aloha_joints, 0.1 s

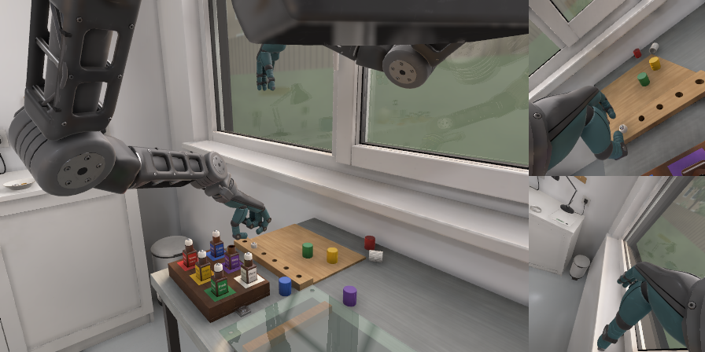R joints 58 8 -43 79 20 -90 39, 672 -45 420, 0 0 -100, 100 1 0, 96, tips 15 -12 123, 21 106 124, 4 106 125, -13 107 122. L joints 23 27 -55 80 60 -44 -41, 461 66 47, 0 0 -100, -35 94 0, 15, tips 17 -25 106, 17 -68 107, 6 -43 75, -10 -40 66. Torso joints 491. Camera -325 234 432, 93 -25 -27, -26 -96 -3
[0.407, 0.479, -0.958, 1.399, 1.043, -0.768, -0.712, 0.16, 0.017, -0.025, 0.106, 0.017, -0.068, 0.107, 0.006, -0.043, 0.075, -0.010, -0.040, 0.066, 1.013, 0.144, -0.745, 1.381, 0.355, -1.566, 0.677, 1.00, 0.015, -0.012, 0.123, 0.021, 0.106, 0.124, 0.004, 0.106, 0.125, -0.013, 0.107, 0.122, 0.491]

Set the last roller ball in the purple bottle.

[0.409, 0.450, -0.965, 1.348, 1.050, -0.749, -0.739, 0.16, 0.017, -0.025, 0.106, 0.017, -0.068, 0.107, 0.005, -0.043, 0.074, -0.010, -0.040, 0.066, 1.013, 0.144, -0.745, 1.381, 0.355, -1.566, 0.677, 1.00, 0.015, -0.012, 0.123, 0.021, 0.106, 0.124, 0.004, 0.106, 0.125, -0.013, 0.107, 0.122, 0.491]
